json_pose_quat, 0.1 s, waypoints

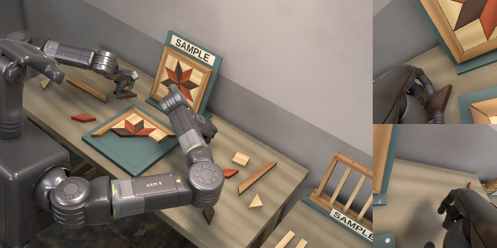R 597 -217 48, 3 4 -100, 79 -61 0, 33, tips 15 14 109, 15 80 110, 6 44 74, -10 40 66, -21 39 59. L 591 122 56, 1 -3 -100, -96 -27 0, 17, tips 17 -24 107, 18 -68 108, 6 -45 63, -10 -42 57, -22 -42 52. Base. Camera -311 -770 1074, 62 41 -67, 63 -77 10
{"right": {"position": [0.597, -0.217, 0.048], "rotation": [0.011, -0.897, -0.441, -0.022], "gripper": 0.033, "thumb": [0.015, 0.014, 0.109], "index": [0.015, 0.080, 0.110], "middle": [0.006, 0.044, 0.074], "ring": [-0.010, 0.040, 0.066], "little": [-0.021, 0.039, 0.059]}, "left": {"position": [0.591, 0.122, 0.056], "rotation": [0.007, 0.797, -0.604, 0.012], "gripper": 0.017, "thumb": [0.017, -0.024, 0.107], "index": [0.018, -0.068, 0.108], "middle": [0.006, -0.045, 0.063], "ring": [-0.010, -0.042, 0.057], "little": [-0.022, -0.042, 0.052]}, "base": [0.000, 0.000, 0.000]}

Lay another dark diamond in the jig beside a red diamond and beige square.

{"right": {"position": [0.625, -0.277, 0.048], "rotation": [0.006, -0.952, -0.304, -0.017], "gripper": 0.034, "thumb": [0.015, 0.014, 0.110], "ring": [-0.010, 0.040, 0.065]}, "left": {"position": [0.546, 0.028, 0.057], "rotation": [0.004, 0.756, -0.655, 0.010], "gripper": 0.002, "thumb": [0.018, -0.032, 0.104], "index": [0.019, -0.059, 0.105], "little": [-0.022, -0.041, 0.053]}}
